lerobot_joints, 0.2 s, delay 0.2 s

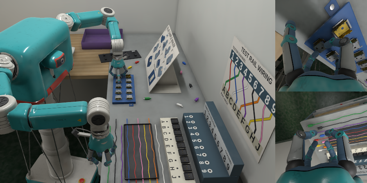R joints 73 71 -65 74 94 -92 -28, 523 -451 167, -1 0 -100, 68 73 0, 33, tips 0 -23 123, 22 0 123, 0 23 123, -23 0 123. L joints 57 73 -72 125 -104 76 84, 353 301 29, 0 0 -100, 95 33 0, 24, tips 0 19 111, 80 0 120, 0 -18 111, -80 0 120. Torso joints 497. Base. Camera 761 -992 870, -17 80 -58, 97 22 2
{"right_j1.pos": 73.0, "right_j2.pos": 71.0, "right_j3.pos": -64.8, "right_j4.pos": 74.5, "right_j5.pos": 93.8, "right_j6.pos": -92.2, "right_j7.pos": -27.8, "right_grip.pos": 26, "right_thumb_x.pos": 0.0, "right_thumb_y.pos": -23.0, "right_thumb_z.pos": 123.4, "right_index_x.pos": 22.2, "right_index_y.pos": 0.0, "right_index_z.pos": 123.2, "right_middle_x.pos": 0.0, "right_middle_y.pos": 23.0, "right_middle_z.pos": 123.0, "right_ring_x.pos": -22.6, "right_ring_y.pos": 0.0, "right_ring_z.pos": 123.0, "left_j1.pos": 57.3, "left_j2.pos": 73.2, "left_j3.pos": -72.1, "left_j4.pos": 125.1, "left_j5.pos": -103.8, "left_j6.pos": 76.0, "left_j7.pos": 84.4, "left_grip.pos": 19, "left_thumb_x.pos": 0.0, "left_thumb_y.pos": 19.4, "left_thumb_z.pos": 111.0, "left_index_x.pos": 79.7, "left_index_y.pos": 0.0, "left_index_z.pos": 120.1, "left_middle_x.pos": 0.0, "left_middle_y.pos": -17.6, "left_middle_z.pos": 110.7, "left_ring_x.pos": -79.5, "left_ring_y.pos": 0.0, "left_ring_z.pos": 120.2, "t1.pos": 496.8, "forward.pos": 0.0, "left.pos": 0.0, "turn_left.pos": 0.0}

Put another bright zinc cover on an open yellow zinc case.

{"right_j1.pos": 73.0, "right_j2.pos": 71.0, "right_j3.pos": -64.8, "right_j4.pos": 74.5, "right_j5.pos": 93.8, "right_j6.pos": -92.2, "right_j7.pos": -27.8, "right_grip.pos": 26, "right_thumb_x.pos": 0.0, "right_thumb_y.pos": -22.6, "right_thumb_z.pos": 123.4, "right_index_x.pos": 22.0, "right_index_y.pos": 0.0, "right_index_z.pos": 123.0, "right_middle_x.pos": 0.0, "right_middle_y.pos": 23.2, "right_middle_z.pos": 123.0, "right_ring_x.pos": -22.0, "right_ring_y.pos": 0.0, "right_ring_z.pos": 123.2, "left_j1.pos": 57.2, "left_j2.pos": 73.2, "left_j3.pos": -72.2, "left_j4.pos": 125.2, "left_j5.pos": -103.8, "left_j6.pos": 76.0, "left_j7.pos": 84.4, "left_grip.pos": 19, "left_thumb_x.pos": 0.0, "left_thumb_y.pos": 20.4, "left_thumb_z.pos": 111.0, "left_index_x.pos": 79.9, "left_index_y.pos": 0.0, "left_index_z.pos": 119.9, "left_middle_x.pos": 0.0, "left_middle_y.pos": -18.6, "left_middle_z.pos": 110.8, "left_ring_x.pos": -79.4, "left_ring_y.pos": 0.0, "left_ring_z.pos": 120.3, "t1.pos": 496.8, "forward.pos": 0.0, "left.pos": 0.1, "turn_left.pos": 0.0}
